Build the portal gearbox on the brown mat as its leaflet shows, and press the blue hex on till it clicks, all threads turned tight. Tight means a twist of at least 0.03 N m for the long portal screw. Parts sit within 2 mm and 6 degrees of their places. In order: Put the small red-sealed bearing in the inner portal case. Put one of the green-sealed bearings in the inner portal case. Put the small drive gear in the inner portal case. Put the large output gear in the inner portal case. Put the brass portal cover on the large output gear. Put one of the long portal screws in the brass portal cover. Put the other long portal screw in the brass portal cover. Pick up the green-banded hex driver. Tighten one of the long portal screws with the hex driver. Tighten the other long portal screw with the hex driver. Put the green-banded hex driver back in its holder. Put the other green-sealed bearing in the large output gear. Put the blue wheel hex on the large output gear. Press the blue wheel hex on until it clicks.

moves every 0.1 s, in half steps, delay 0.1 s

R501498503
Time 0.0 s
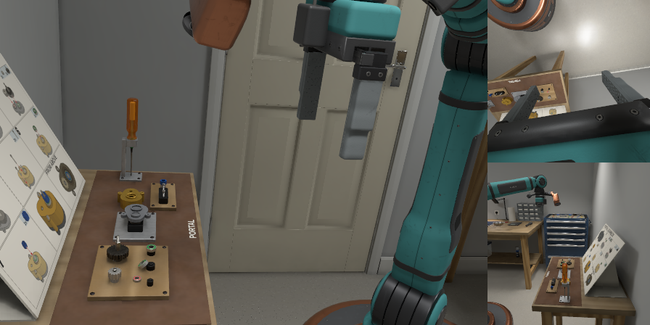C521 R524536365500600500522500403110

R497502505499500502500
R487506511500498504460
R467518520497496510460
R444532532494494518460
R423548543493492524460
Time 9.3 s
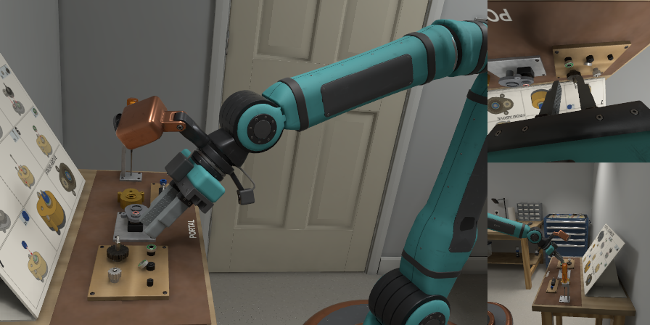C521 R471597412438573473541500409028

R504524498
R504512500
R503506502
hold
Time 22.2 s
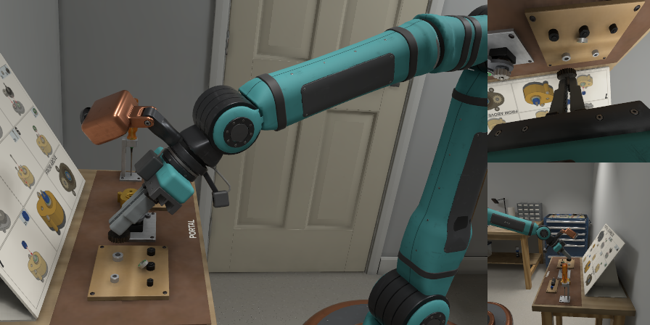C521 R460592407435573477533500406006

R504482619
R503498613
R504506600
R503512574
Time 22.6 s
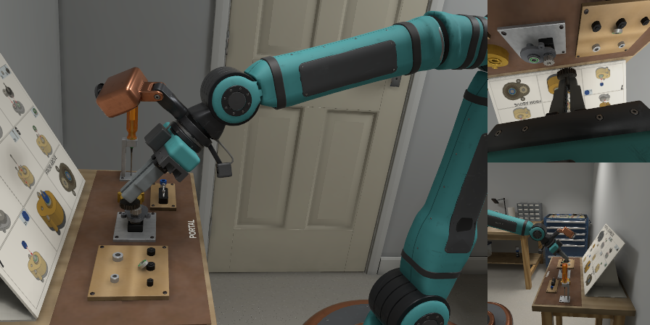C521 R460588425435573477533500406006

R502514548
R502512524
R502508513
hold
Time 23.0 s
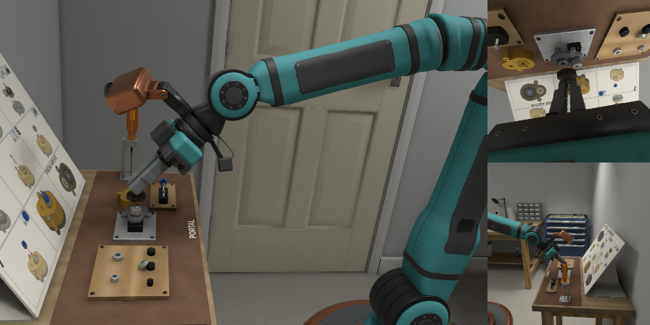C521 R461590435435573477533500406006

hold
hold
R501504498
R501508498
R501514498
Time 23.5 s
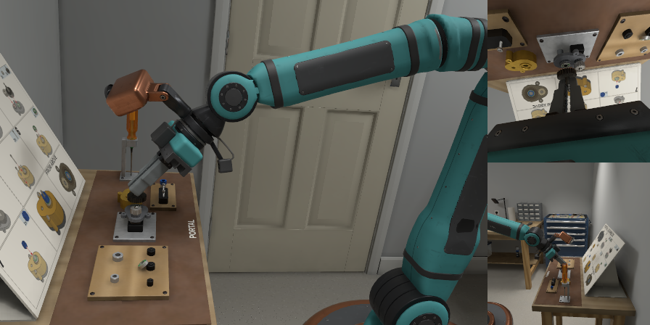C521 R461591436435573477533500406006

R502514501
R502514501
R502510501
R502506501
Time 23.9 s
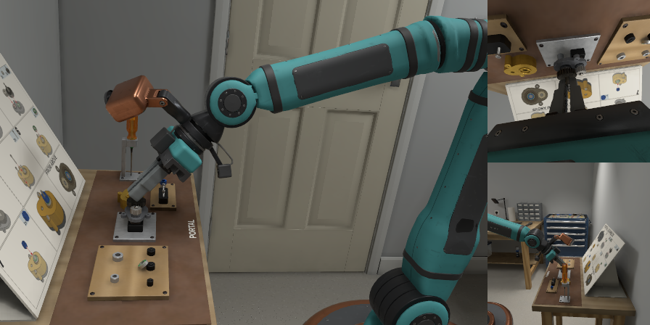C521 R460594436435573477533500406006

hold
hold
R502502501500500500510
R503502499500500500508
